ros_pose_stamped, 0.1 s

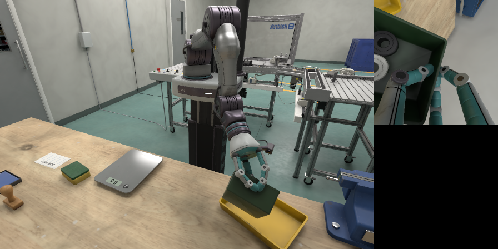R 511 353 1060, 68 53 -51, 54 12 84, 0, tips 0 -10 121, 1 1 121, -5 3 119. Camera 879 370 1382, -80 -41 -44, -45 89 -2
pose: {position: {x: 0.5109, y: 0.3530, z: 1.0598}, orientation: {x: 0.471, y: 0.731, z: 0.465, w: 0.164}}
gripper: {position: 0.0000}
thumb: {thumb_x: 0.0000, thumb_y: -0.0098, thumb_z: 0.1206}
index: {index_x: 0.0009, index_y: 0.0005, index_z: 0.1205}
middle: {middle_x: -0.0055, middle_y: 0.0032, middle_z: 0.1191}

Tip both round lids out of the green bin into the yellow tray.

pose: {position: {x: 0.5094, y: 0.3577, z: 1.0611}, orientation: {x: 0.447, y: 0.742, z: 0.467, w: 0.176}}
gripper: {position: 0.0261}
thumb: {thumb_x: 0.0000, thumb_y: 0.0109, thumb_z: 0.1056}
index: {index_x: -0.0243, index_y: -0.0136, index_z: 0.0929}
middle: {middle_x: 0.0179, middle_y: -0.0103, middle_z: 0.0965}
